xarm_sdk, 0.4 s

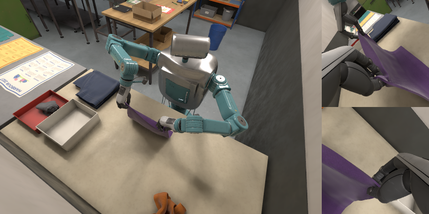R 562 -120 1017, -20 0 -98, 98 0 -20, 0, tips 15 42 123, 20 56 125, 4 54 125. L 556 123 990, 1 -14 -99, -8 99 -14, 0, tips 18 -42 123, 23 -57 125, 5 -52 122. Base. Camera 923 282 1684, -55 -29 -79, -54 84 7
right.set_servo_cartesian([561.8, -119.8, 1017.2, -168.5, 0.2, 90.0])
right.set_gripper_position(0)
right.move_thumb(15.1, 41.7, 123.1)
right.move_index(19.8, 56.0, 124.9)
right.move_middle(4.0, 53.5, 124.7)
left.set_servo_cartesian([556.3, 122.8, 990.0, -172.1, -0.2, -175.5])
left.set_gripper_position(0)
left.move_thumb(17.9, -42.3, 122.7)
left.move_index(22.7, -56.7, 124.9)
left.move_middle(4.5, -51.7, 122.3)
base.move(0.0, 0.0, 0.0)

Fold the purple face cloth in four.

right.set_servo_cartesian([588.2, -119.9, 990.5, -167.1, 0.3, 90.0])
right.move_thumb(17.9, 60.7, 114.9)
right.move_index(19.6, 41.2, 118.8)
right.move_middle(4.5, 48.1, 121.8)
left.set_servo_cartesian([580.3, 123.8, 964.2, -172.0, -0.3, -174.1])
left.move_thumb(17.5, -60.0, 114.7)
left.move_index(19.8, -42.6, 119.4)
left.move_middle(4.7, -51.0, 122.1)
base.move(0.0, 0.1, 0.0)
